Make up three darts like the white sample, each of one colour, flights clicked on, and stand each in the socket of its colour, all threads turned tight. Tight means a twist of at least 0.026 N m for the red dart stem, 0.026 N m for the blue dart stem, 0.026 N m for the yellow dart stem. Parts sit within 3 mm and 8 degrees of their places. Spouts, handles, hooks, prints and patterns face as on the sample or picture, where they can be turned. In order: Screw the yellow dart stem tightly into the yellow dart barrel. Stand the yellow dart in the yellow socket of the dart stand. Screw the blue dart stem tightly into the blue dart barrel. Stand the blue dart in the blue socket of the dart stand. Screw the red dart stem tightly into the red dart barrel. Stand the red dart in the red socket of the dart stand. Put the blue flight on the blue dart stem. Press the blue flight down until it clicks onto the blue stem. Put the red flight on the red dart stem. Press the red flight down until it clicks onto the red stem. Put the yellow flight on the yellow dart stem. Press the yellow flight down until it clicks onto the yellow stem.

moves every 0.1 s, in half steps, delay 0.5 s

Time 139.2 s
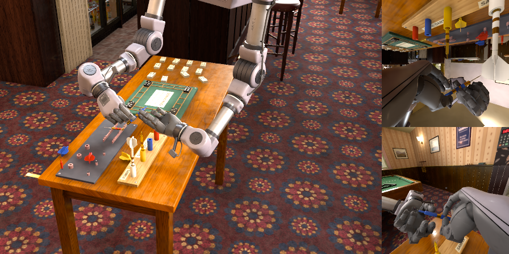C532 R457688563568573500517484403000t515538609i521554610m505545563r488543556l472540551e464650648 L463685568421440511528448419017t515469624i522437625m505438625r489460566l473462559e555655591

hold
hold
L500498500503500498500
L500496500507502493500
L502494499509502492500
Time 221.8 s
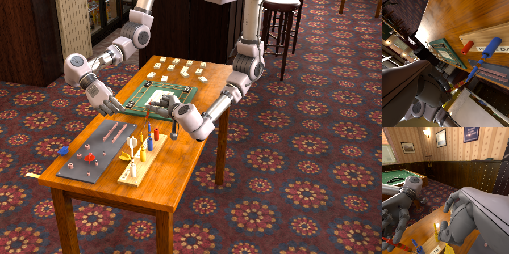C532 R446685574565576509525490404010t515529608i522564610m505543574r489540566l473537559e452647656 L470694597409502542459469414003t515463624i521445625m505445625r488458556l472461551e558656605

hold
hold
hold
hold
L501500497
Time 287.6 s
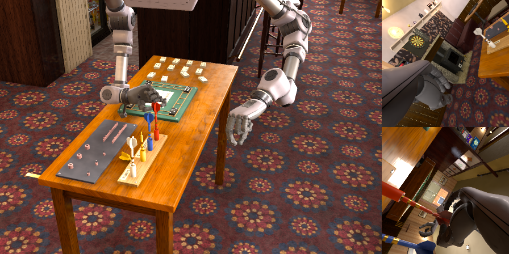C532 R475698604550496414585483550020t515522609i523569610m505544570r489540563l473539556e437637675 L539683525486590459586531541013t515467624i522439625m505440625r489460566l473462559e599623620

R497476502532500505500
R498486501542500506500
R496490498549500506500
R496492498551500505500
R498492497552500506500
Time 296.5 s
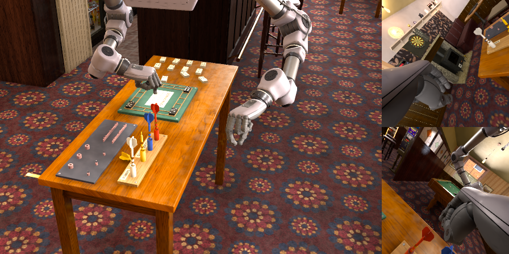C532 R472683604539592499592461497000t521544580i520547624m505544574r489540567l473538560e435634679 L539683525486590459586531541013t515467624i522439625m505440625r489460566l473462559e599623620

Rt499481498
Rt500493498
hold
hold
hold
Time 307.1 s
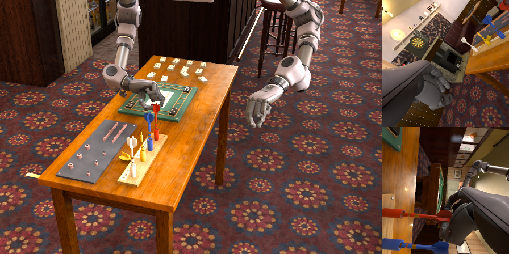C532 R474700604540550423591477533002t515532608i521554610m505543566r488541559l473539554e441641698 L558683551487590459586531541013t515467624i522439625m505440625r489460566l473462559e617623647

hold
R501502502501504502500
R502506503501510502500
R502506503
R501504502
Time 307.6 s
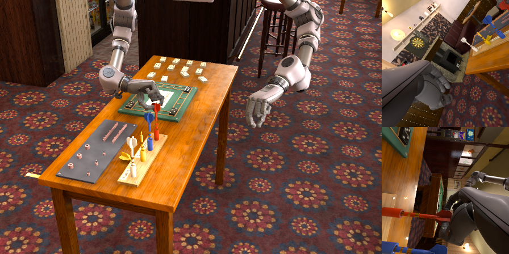C532 R475699604550549429586478546002t515532608i521554610m505543566r488541559l473539554e438643694 L558683551487590459586531541013t515467624i522439625m505440625r489460566l473462559e617623647

R498502497
R495502496
R498502497
R502502496i500496498
Rt501504499m500501500r500501499
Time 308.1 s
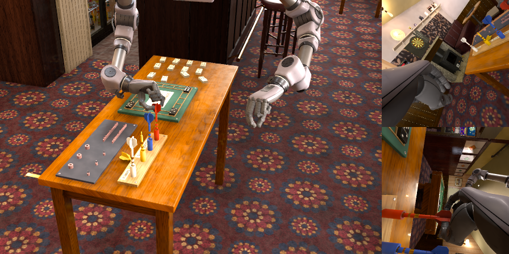C532 R475700605547550427588478542002t515532608i521554610m505543566r488541559l473539554e439642695 L558683551487590459586531541013t515467624i522439625m505440625r489460566l473462559e617623647

R501502502i500495497m500501499l500501499
Rt501505499m500501498r500501498
Rt501506498i499494496m500501498r500501498l500501498
Ri499493496m500500498r500501498
hold
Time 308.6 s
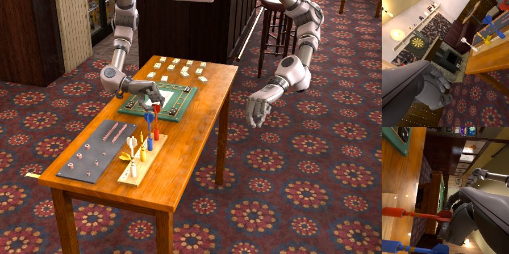C532 R475700604547550427588479542002t515532608i521554610m505544566r488541559l473539554e439643695 L558683551487590459586531541013t515467624i522439625m505440625r489460566l473462559e617623647

Rt501505498i499495497m500500499
Rt501502499i500498499m500501500
Rt500499500i500501500m500500501r500500501
Rm500500501
Rt500499500i500501500
R500500500t500499500i500501500
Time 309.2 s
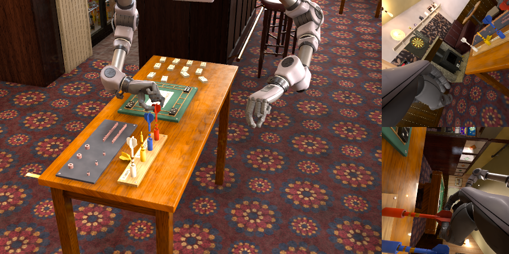C532 R475700604547550427588479542002t515532608i521554609m505545563r488543556l472540551e439643695 L558683551487590459586531541013t515467624i522439625m505440625r489460566l473462559e617623647

Rt500497500i500504500
Rt501494500i501509500m500499503r500499502l500499503
Rt500491500i501512500m500499505r500498505l500499504
Rt501493501m500499507r500498506l500499505
Rt500497500m500500506r500498506l500499504
Rt500501500m500500505l500499504
Rt500502500
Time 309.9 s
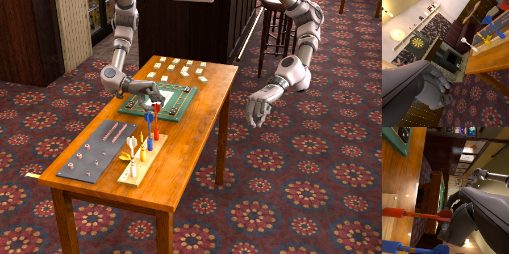C532 R475700604547550427588479542007t515530608i522557609m505545564r488543557l472540551e439643695 L558683551487590459586531541013t515467624i522439625m505440625r489460566l473462559e617623647

Rr500500501
Rm500500501
hold
hold
R500492500
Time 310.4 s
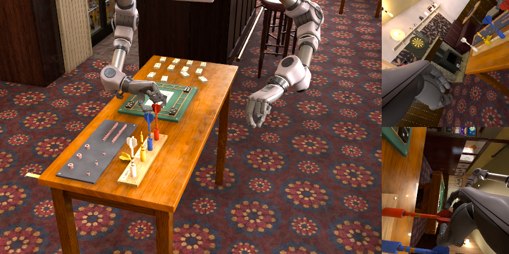C532 R475700604547550427588479542018t515523608i523568609m505544573r489540565l473538558e439643695 L558683551487590459586531541013t515467624i522439625m505440625r489460566l473462559e617623647

R499482503
R498468504
R498454504
R498442504
R497436502
R498446501
R500462500
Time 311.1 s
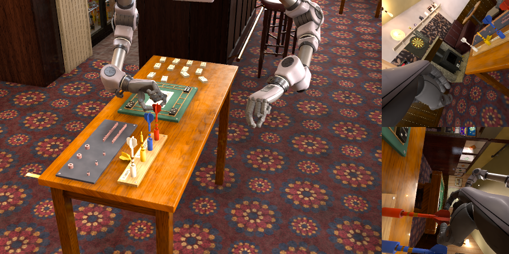C532 R475699604547550427588479542017t515524609i523568609m505544574r489540566l473538559e439642696 L558683551487590459586531541013t515467624i522439625m505440625r489460566l473462559e617623647

R502480499
R500494500
hold
hold
B501500499
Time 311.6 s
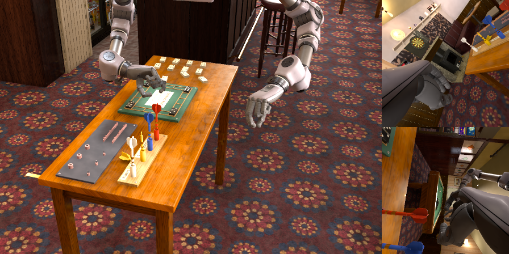C532 R474684605546550427588479542017t515524609i523568609m505544574r489540566l473538559e436638701 L558683551486590459586531541013t515467624i522439625m505440625r489460566l473462559e617623647

B507503490
B517508473
B527512455
B534515444
B536516441
B534515446
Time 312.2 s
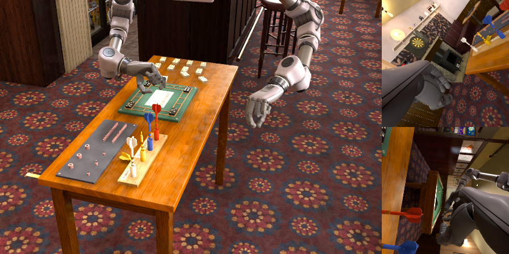C532 R474682605546550427588479541017t515524609i523568609m505544574r489540566l473538559e435637702 L558683551486590459586531540013t515467624i522439625m505440625r489460566l473462559e617623647

B526511458
B514506477
hold
hold
hold
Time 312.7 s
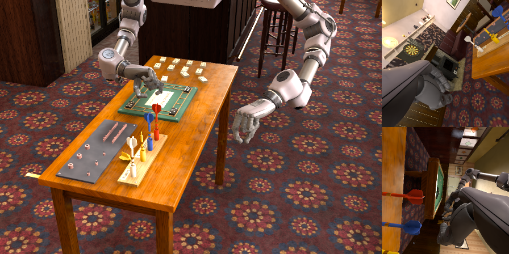C532 R470682593533550419594479525017t515524609i523568609m505544574r489540566l473538559e447637696 L543683524479590462592531524013t515467624i522439625m505439625r489460566l473462559e618624613

hold
hold
hold
R487508499502496506500t500496500i500504500
R470518498502490513500t500493500i501507500
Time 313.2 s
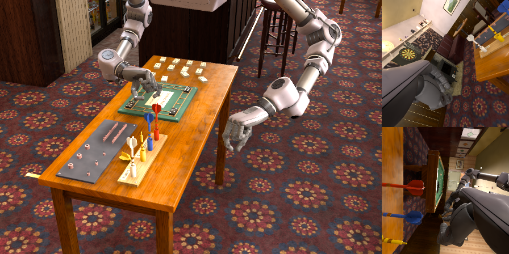C532 R468682589528550418596479519017t515524609i523568609m505544574r489540566l473538559e453637693 L536683517477590464593531519013t515467624i522439625m505440625r489460566l473462559e617623595

R448534494504480521500t500491501i501509501
R433548489508474531500
R429564480510470537500t500497500
R436576472514468539500
R453584461515470538500
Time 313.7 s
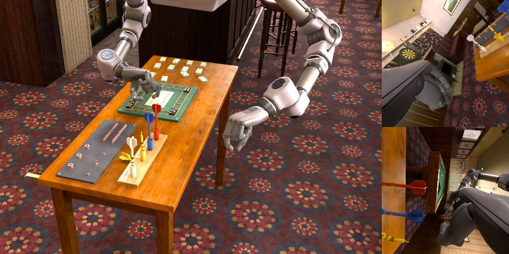C532 R466683589528551419596481521019t515523609i523570609m505544574r489540566l473538559e452638692 L537683517477590464593531519013t515467624i522439625m505440625r489460566l473462559e617623596

R469586453516474535500
R486588449515476531500
R494586451516480528500
R498578461513486520500
R499566477509490513500
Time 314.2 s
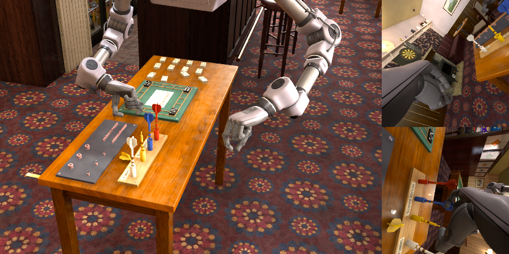C532 R450700585530566431589507545030t515515609i524578610m505544574r489540566l473538559e434645680 L536683517477590464593531519013t515467624i522439625m505440625r489460566l473462559e617623596

R499548491
R501528497502500503500
R500514500
hold
hold
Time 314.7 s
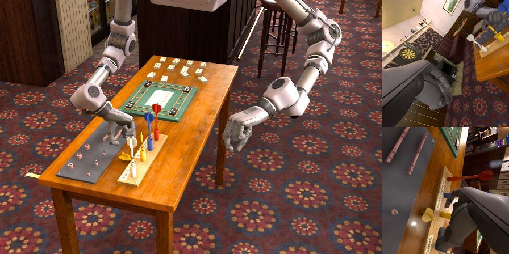C532 R446723573524580445576520562030t515515609i524578610m505544574r489540566l473538559e438654655 L537683517477590463593531519013t515467624i522439625m505440625r489460566l473462559e617623596

hold
R500504500
R500512500
R500520500
R500524500
R500524500
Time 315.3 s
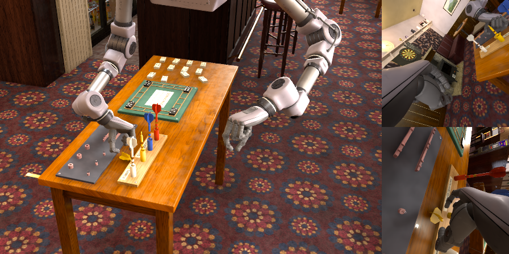C532 R446728573523581447575521563030t515515609i524578610m505544574r489540566l473538559e439655650 L536683517477590464593531519013t515467624i522439625m505440625r489460566l473462559e617623596

R500522500
R500516500
R500510500
hold
hold
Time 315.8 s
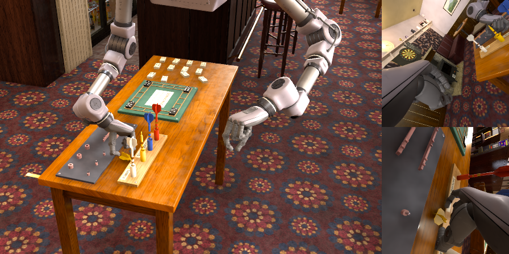C532 R446732573523581447575521563030t515515609i524578610m505544574r489540566l473538559e439655649 L536683517477590464593531519013t515467624i522439625m505440625r489460566l473462559e617623596

hold
Rt500503499i500497499
Rt500505499i499495499
Rt500504500
Rt500505500i499495500
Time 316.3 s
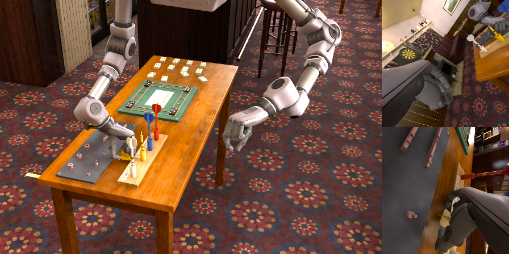C532 R446736573523581447575521563030t515515609i524578610m505544574r489540566l473538559e439655647 L536683517477590464593531519013t515467624i522439625m505440625r489460566l473462559e617623596

Rt500504500i499495500
Ri499495500
Rt500502500i499495500
Rt500502500i499495500
Rt500502500i499495500
Rt500503500i499495500
Rt500503500i499495500
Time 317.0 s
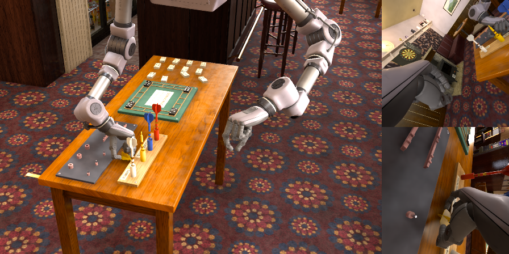C532 R446736573523581447575521563021t515522608i523571610m505544574r489540566l473538559e439655647 L536683517477590464593531519013t515467624i522439625m505440625r489460566l473462559e617623596

Rt500503500i500495500
Rt500504500i500495500
Rt500504500i500495500
Rt500500499i500499499
Rt501503498i500497497m500500499r500500499l500500499
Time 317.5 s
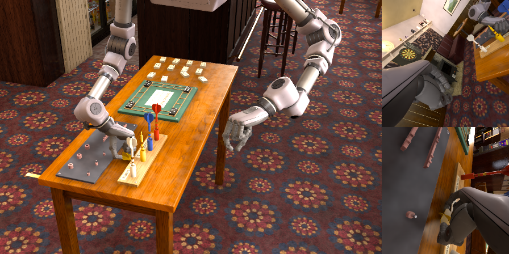C532 R446736573523581447575521563014t515525608i522564610m505544574r489540566l473538559e439655647 L536683517477590464593531519013t515467624i522439625m505440625r489460566l473462559e617623596

Rt501506497i499495496m500500497r500500497l500500497
Rt501507498
Rt501508497i499493497m500500497r500500497
Rt502508497m500500497r500500497l500500498
Rm500500497l500500498
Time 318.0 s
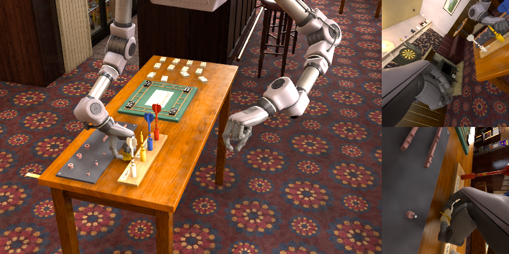C532 R446736573523581447575521563008t515528609i522558611m505544574r489540566l473538559e439655647 L536683517477590464593531519013t515467624i522439625m505440625r489460566l473462559e617623596

Rm500500497r500500497l500500498
Rm500500497r500501497l500501498
Rt501504499i500497499m500500499r500500499l500500499
Rt500500499i500499500m500500502r500500502l500500501
Rt500499500i500501500
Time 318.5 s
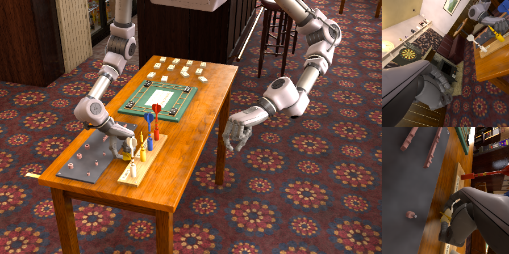C532 R446736573523581447575521563008t514528609i522558609m505544570r489540562l473538556e439655647 L536683517477590464593531519013t515467624i522439625m505440625r489460566l473462559e617623596

Rt500499500
Rt500499500i500502500
Rt500497500i500506500m500500501r500500502l500500502
Rt501495500i501509500m500500503r500500503l500500503
Rt501492501i501511500m500500504r500500504l500500503
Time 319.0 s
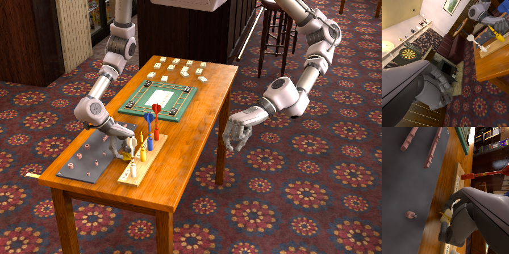C532 R446736573523581447575521563008t514527609i522558609m505544568r489540560l473538554e439655647 L536683517477590464593531519013t515467624i522439625m505440625r489460566l473462559e617623596

Rt501491500i501511500l500500503
Ri501509500m500500502r500500502
hold
Rt500500499
hold
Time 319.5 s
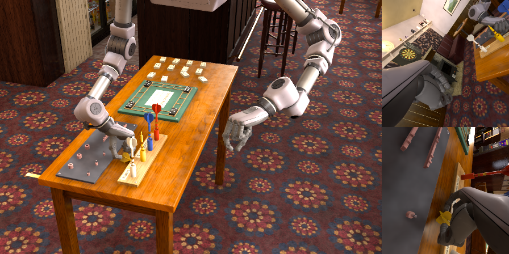C532 R446736573523581447575521563017t515523609i523565609m505544571r489540563l473538557e439655647 L536683517477590464593531519013t515467624i522439625m505440625r489460566l473462559e617623596

Rt500501500
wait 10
R500498500
R500494500
R500488500
R500482500
R500478500
R500474500
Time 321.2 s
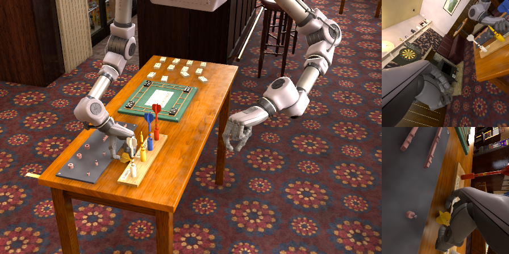C532 R446736573523581447575521563029t515516609i524576609m505544574r489540566l473538559e439655647 L536683517477590464593531519013t515467624i522439625m505440625r489460566l473462559e617623596

R500474500
R500476500
R500480500
R500486500
R500492500
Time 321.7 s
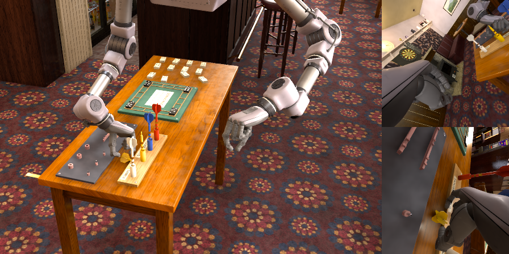C532 R446732573523581447575521563029t515516609i524576609m505544574r489540566l473538559e439655649 L536683517477590464593531519013t515467624i522439625m505440625r489460566l473462559e617623596

hold
hold
hold
R499494498t500502500
R499488498503500498500t500505499i500497499
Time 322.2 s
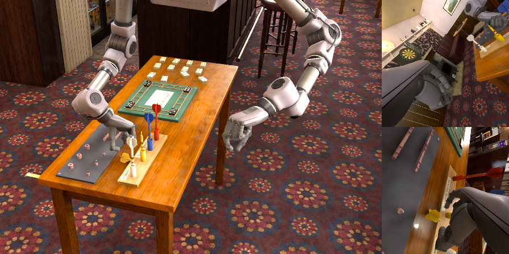C532 R446727573523581447575521563029t515516609i524576609m505544574r489540566l473538559e439654651 L536683517477590464593531519013t515467624i522439625m505440625r489460566l473462559e617623596

R500486500512500492500t500503500i500499500
R499486498521500484500i500499500
R498494497527498480500t501503500i500497500m500500499r500500499l500500499
R497502495531498477500t500499500i500499500m500500501r500500501l500499500
R499514496527500480500t500503499i500497499m500500499r500500499l500500499
R501524497519500485500t500499500i500501500m500500501r500500501l500500501
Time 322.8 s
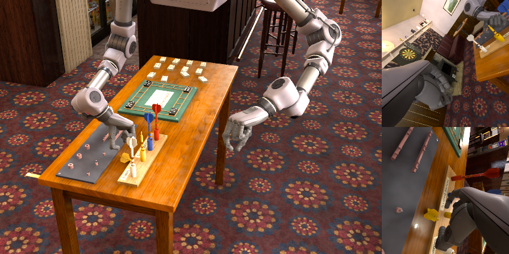C532 R446725573523581447575520563028t515517609i524576609m505544574r489540566l473538559e439654651 L536683517477590464593531519013t515467624i522439625m505440625r489460566l473462559e617623596

R501528502t500499500
R500524500i500501501
R501514502
R500504500
hold
